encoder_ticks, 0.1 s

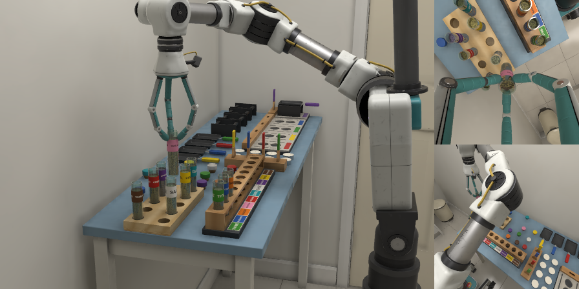R joints 125 10 -100 70 -62 95 121, 545 88 1093, 0 1 -100, -48 88 0, 22, tips 0 -16 199, 15 9 199, -15 9 199. Torso joints 272. Base. Camera 96 1334 1467, 25 -92 -29, -97 -26 0
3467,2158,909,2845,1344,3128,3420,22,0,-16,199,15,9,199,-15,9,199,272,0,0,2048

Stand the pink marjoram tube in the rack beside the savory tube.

3496,2253,925,2981,1352,3137,3469,7,0,-2,194,-4,-3,191,4,-3,191,272,0,0,2048
